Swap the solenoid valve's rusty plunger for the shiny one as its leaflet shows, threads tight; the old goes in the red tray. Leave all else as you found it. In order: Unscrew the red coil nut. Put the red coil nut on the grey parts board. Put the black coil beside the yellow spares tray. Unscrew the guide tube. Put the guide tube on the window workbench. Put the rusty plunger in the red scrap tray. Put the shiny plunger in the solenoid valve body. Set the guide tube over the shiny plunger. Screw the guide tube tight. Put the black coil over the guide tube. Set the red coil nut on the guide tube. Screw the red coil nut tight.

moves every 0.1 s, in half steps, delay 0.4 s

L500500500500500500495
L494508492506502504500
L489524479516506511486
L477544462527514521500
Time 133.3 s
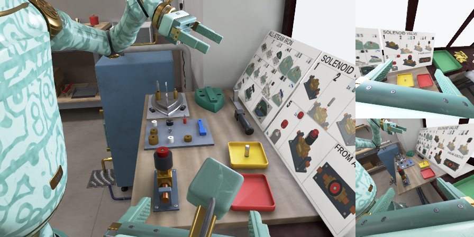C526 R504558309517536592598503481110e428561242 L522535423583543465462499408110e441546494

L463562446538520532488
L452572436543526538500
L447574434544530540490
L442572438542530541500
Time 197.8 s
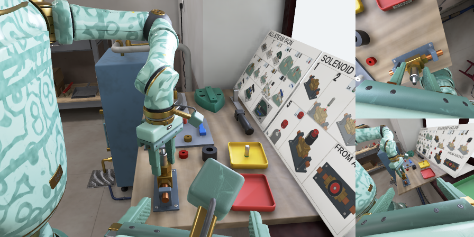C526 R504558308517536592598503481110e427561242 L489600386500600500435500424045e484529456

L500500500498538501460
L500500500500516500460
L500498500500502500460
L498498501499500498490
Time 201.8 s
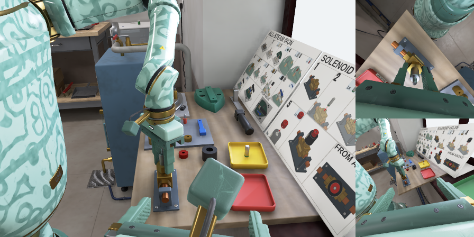C526 R504558309517536592598503481110e427561242 L489599386500600500441500581035e487505446

L500500500499588498500
L498500501500608500500
L498500501500610500500
L500500500498610501500
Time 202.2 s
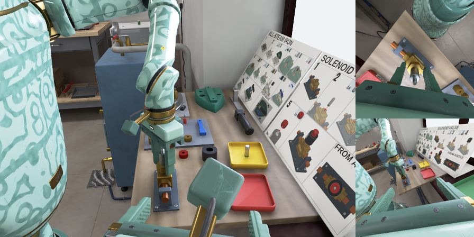C526 R504558309517536592598503481110e427561242 L489599386500600500442500582045e487506446

L500500500498610501500
L500498500499610498500
L498498501499610498500
L500498500499610498500
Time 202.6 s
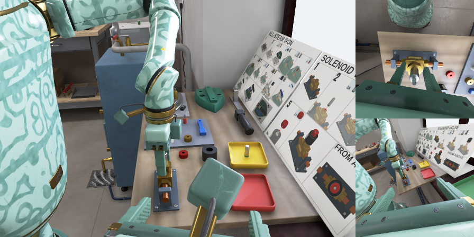C526 R504558309517536592598503481110e427561242 L488599386500600500522500598045e487510449

L500500500500610500500
L500500500500610500500
L498500501498608501500
L498500501497608499500
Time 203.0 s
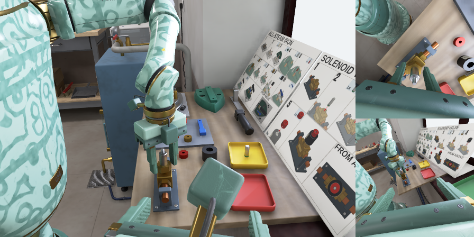C526 R504558309517536592598503481110e427561242 L489599386500600500587500550045e487514451

L498500501499610498500
L500500500499612498500
L500500500497610499500
L500498500497608499500
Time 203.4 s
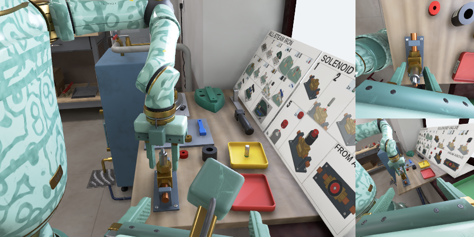C526 R504558309517536592598503481110e427561242 L489599386499600500595501470045e486518453

L497498499499610498500
L498500501499610498500
L500500500500610500500
L500500500500608500500
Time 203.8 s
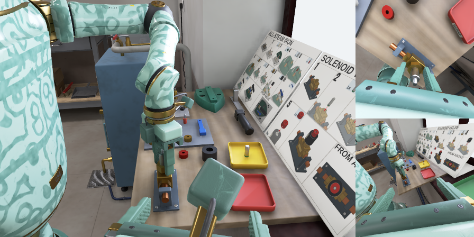C526 R504558309517536592598503481110e427561242 L489599386500600500542500409045e485523455

L499500498499606498500
L500500500497582499500
L498498501498552501460
L498498501500524500460
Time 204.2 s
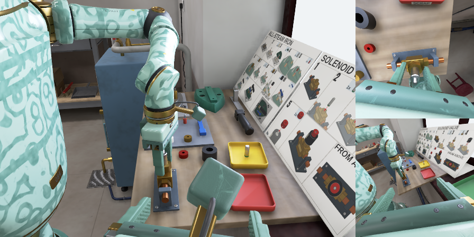C526 R504558309517536592598503481110e427561242 L489599386500600500462500408045e485527456

L500500500500508500460
L500500500500502500490
L500500500500492500490
L500500500500454500490
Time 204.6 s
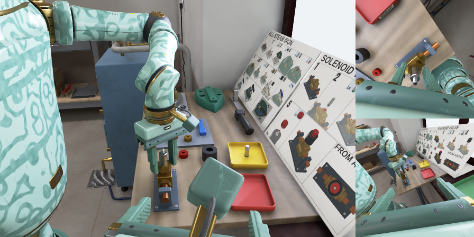C526 R504558309517536592598503481110e427561242 L489599386500600500420500440035e484530456

L500500500502412499500
L500500500502392499500
L500500500503390501500
L500500500503390501500
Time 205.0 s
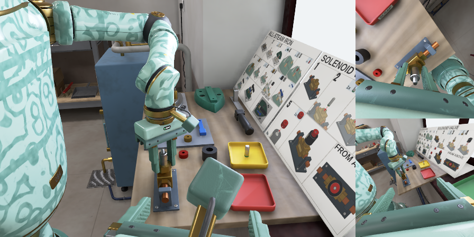C526 R504558309517536592598503481110e427561242 L489599386500600500423500436035e484530456

L500500500503390501500
L500500500503390501500e504486494
L501500502503390501500
L501500502503392501500
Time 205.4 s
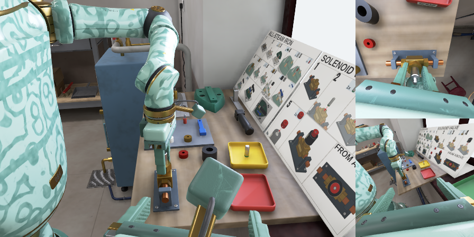C526 R504558309517536592598503481110e427561242 L489599386500600499492499400035e485526456

L499500503503390503500
L499500503503390503500
L499500503503390503500
L499500503502390504500
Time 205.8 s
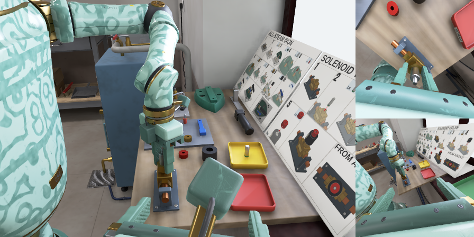C526 R504558309517536592598503481110e427561242 L489599386501600499568499427035e485523455

L499500503502390504500
L499500503502390504500
L499500503501388502500
L498500501501390502500
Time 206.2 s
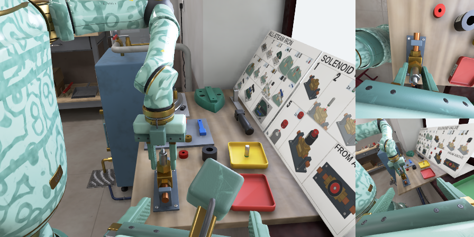C526 R504558308517536592598503481110e427561242 L489599386501600500600499501035e486518453

L498500501501390502500
L498500501501390502500
L498500501501388502500
L498500501501390502500
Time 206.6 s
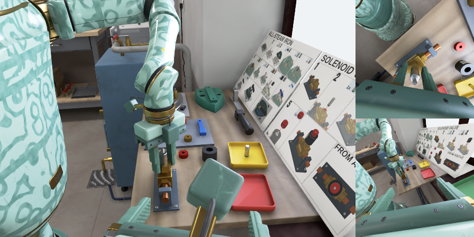C526 R504558308517536592598503481110e427561242 L489599386501600500567499574035e487514451

L498500501501396502500
L498498501500422500500
L498498501500448500500
L498496501500474500500
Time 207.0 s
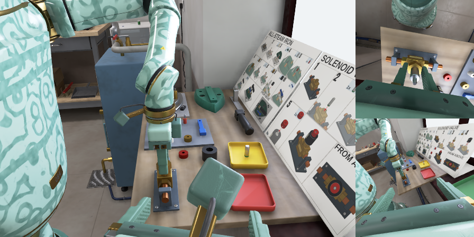C526 R504558309517536592598503481110e428561242 L489599386500600500490500599035e487509448

L498494501
L498494501
hold
L500498500
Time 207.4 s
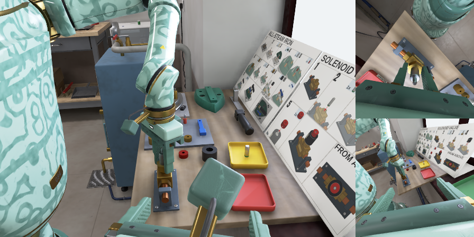C526 R504558309517536592598503481110e427561242 L489599386500600500441500581035e487505446

hold
hold
hold
L500484500
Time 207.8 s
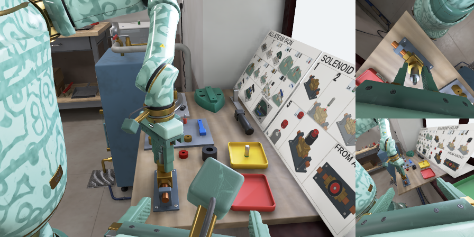C526 R504558309517536592598503481110e427561242 L488598386500600500441500581035e487505447

L499466503500502500500
L496454511500520500500
L493452525500542500500
L489466546500568500500
L485488565500590500500
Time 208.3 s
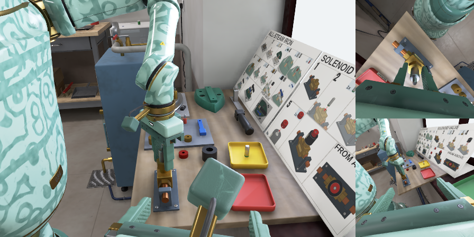C526 R504558309517536592598503481110e427561242 L489596386500600500441500581035e487504447

L482506573500598500500
L482516573500600500500
L483528571500602500500
L482538564500600500500
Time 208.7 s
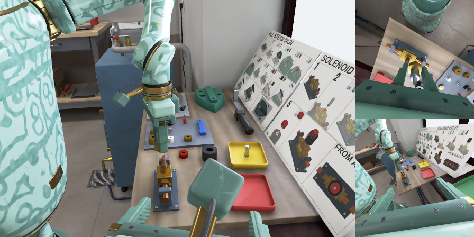C526 R504558308517536592598503481110e427561242 L487588393500600500477500597035e483499455

L484548557502600499500
L488556549501600497500
L492564536499602498500
L493568523499596498500
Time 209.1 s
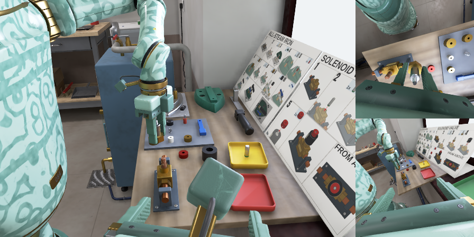C526 R504558309517536592598503481110e427561242 L483593409500600499550501586035e475507472

L494560511500570500500
L498546505500542500500
L500530500499520498500
L500516500
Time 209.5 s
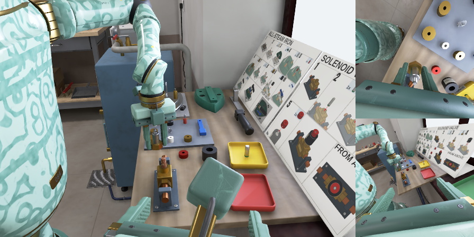C526 R504558309517536592598503481110e427561242 L481606418500600500596500528035e469518481

L498506501
L498504501
hold
hold
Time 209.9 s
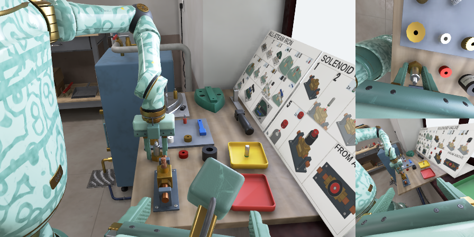C526 R504558309517536592598503481110e427561242 L481615419500600500600500500035e468525481

L498502501500498500513
hold
hold
hold
hold
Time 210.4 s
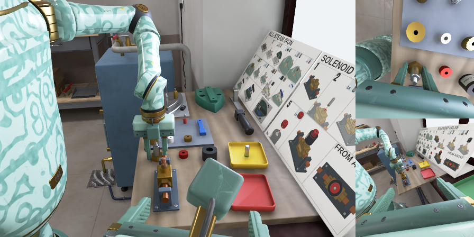C526 R504558309517536592598503481110e427561242 L481615419500600500600500501040e468525481

hold
L500498500
hold
L502496499
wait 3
L498482501
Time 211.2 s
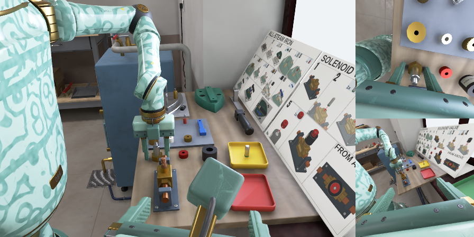C526 R504558309517536592598503481110e427561242 L481615419500600500600500501048e468526481

L498460501
L500436500
L501420497500508500497
L504426494500542491497
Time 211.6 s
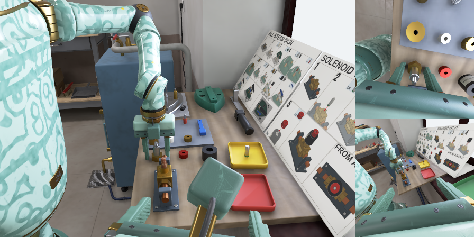C526 R504558309517536592598503481110e427561242 L481615419501600500600499501048e468525481

L507442486499578483500
L510456472501596478500
L511464460502600475497
L512472451503600472500
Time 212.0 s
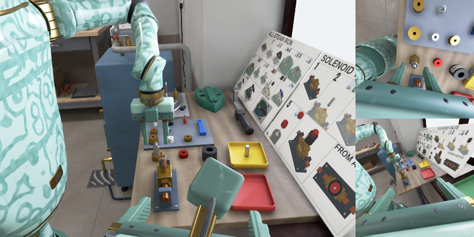C526 R504558309517536592598503481110e427561242 L481602419501600500600499499045e467518483

L514480446504598470500
L515488443506598469500
L514492442505600467496e517508479
L513496440506598465500
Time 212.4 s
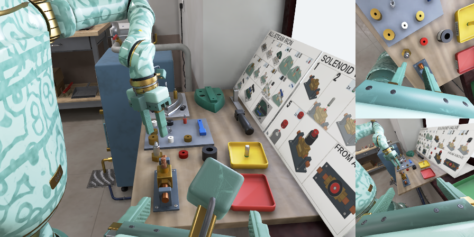C526 R504558309517536592598503481110e427561242 L483592413515599495577485438042e466514483

L513500440507596462500
L511504441507596462500
L509506446507586462500
L506508458503566468500
